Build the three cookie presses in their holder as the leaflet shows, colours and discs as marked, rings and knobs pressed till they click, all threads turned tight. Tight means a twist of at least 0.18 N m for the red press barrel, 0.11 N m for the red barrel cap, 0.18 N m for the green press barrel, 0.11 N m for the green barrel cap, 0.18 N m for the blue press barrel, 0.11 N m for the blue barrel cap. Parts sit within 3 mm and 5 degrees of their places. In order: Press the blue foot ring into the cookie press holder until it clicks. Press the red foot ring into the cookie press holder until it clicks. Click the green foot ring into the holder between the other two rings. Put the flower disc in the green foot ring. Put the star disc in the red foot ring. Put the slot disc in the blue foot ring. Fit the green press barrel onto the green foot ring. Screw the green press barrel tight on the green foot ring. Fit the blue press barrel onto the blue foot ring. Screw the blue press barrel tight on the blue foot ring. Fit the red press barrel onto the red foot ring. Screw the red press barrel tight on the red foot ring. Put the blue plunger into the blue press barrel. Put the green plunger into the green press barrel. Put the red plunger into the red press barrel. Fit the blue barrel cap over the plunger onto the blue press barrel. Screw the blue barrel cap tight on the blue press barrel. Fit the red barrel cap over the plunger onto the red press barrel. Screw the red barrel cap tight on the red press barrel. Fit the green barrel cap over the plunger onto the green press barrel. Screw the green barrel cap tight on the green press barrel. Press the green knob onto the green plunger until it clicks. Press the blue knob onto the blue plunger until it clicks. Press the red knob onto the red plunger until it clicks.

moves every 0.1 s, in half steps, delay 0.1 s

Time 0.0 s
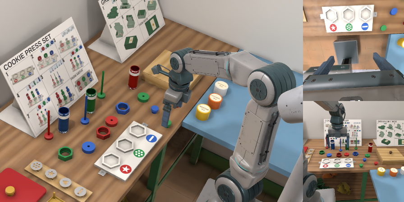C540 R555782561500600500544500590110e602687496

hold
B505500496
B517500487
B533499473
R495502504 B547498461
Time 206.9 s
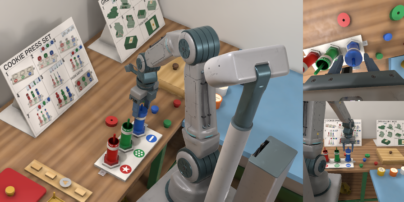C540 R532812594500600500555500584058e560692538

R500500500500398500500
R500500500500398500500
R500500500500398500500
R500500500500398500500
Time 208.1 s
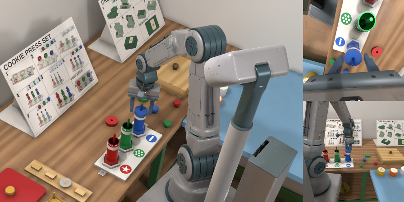C540 R532812595501600500400501501058e565692541

hold
hold
R501500498500500500497
R501502498
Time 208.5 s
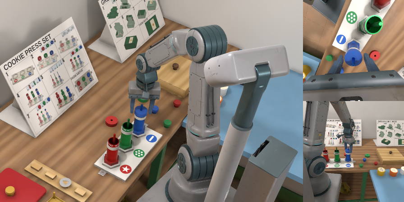C540 R532812595501600500400500491056e565692541

R500504500500500500486
R500504500
hold
hold
R500506500
R500506500500500500490
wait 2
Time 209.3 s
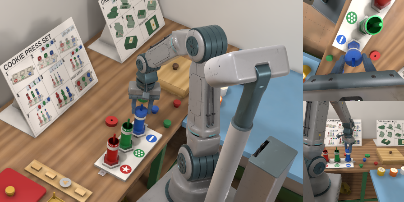C540 R532812594500600500400500490048e565692541

R500504500500506500500
R500506500500540500500
R500506500500576500500
R500506500500596500500
R500504500500600500500
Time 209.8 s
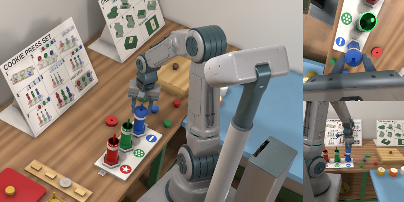C540 R532812594500600500403501524048e564692541

R500506500502602501500
R500506500502602501500
R500506500502602501500
R500504500499602502500
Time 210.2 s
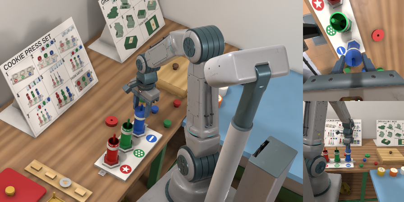C540 R532812594501600500442500581048e562692539

R502506501502602501500
R502506501502602501500
R502506501502602501500
R500504500500602500500
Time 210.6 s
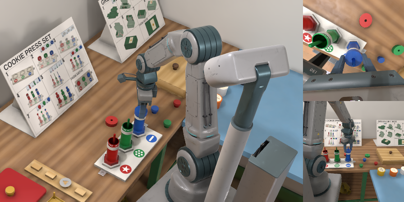C540 R532812594501600500500500600048e561692539

R500506500500602500500
R500506500500602500500
R500504500500602500500
R500504500500602500500
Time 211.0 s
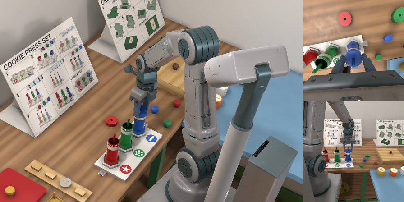C540 R532812594500600499571500570047e559692538

R500506500500602500500
R500506500500602500500
R500506500500602500500
R500506500502602501500
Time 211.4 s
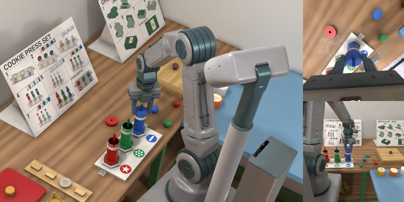C540 R532812594500600499600500507047e557692537

R500506500502602501500
R500506500500602500500
R500506500500602500500
R500504500500602500500
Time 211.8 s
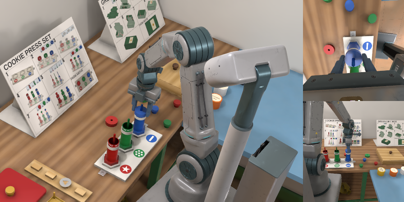C540 R532812594500600499585500448047e555692536

R500506500500602500500
R500506500500602500500
R500506500502602501500
R500504500502602501500
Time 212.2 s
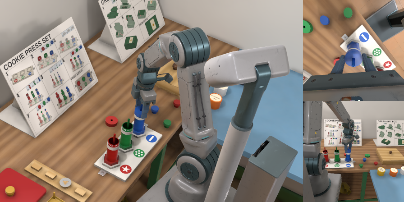C540 R532812594500600499531499405047e552693535

R500506500502602501500
R500506500500598500500
R500506500500584500500
R500504500500564500500
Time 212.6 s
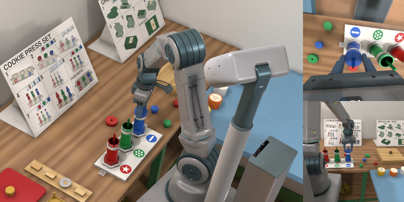C540 R532813594500600500462499407047e549693533

R500504500500536500500
hold
hold
hold
